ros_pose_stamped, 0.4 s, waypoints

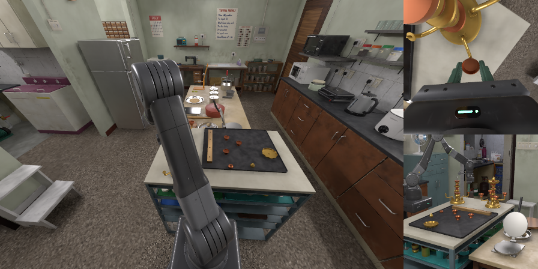R 488 243 108, -3 -3 -100, -51 86 -1, 40. Base. Camera -82 8 679, 79 6 -61, 7 -100 0
pose: {position: {x: 0.4883, y: 0.2427, z: 0.1080}, orientation: {x: 0.263, y: -0.965, z: 0.010, w: 0.018}}
gripper: {position: 0.0395}
base: {forward: 0.0000, left: 0.0000, turn_left: 0.000}

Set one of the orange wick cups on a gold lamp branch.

pose: {position: {x: 0.4874, y: 0.2426, z: 0.1070}, orientation: {x: 0.262, y: -0.965, z: 0.010, w: 0.019}}
gripper: {position: 0.0565}
